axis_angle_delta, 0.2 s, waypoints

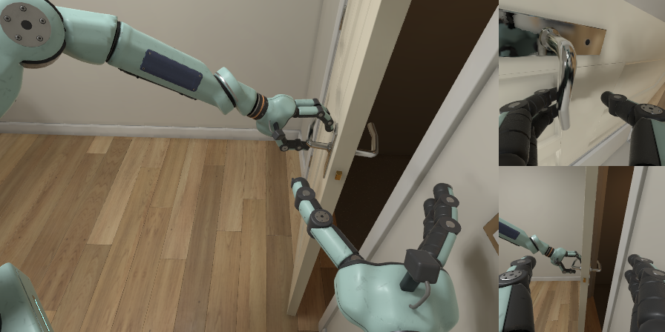R 622 -192 1195, 76 65 -7, 65 -76 -2, 152, tips 0 -92 177, 15 90 178, -15 90 178. L 888 68 985, 69 -47 -54, -45 31 -84, 63, tips 0 45 177, 15 -39 178, -15 -42 178. Camera 335 -260 1518, 47 49 -73, 73 -68 1

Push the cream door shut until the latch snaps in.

right position: 0.0 0.0 0.0
left position: 1.3 -2.3 -0.1; rotation: 0.00 0.00 1.00 2.0; gripper: 6.4; thumb: 0.0 0.0 0.0; index: 0.0 -0.4 0.1; middle: 0.0 0.0 0.0
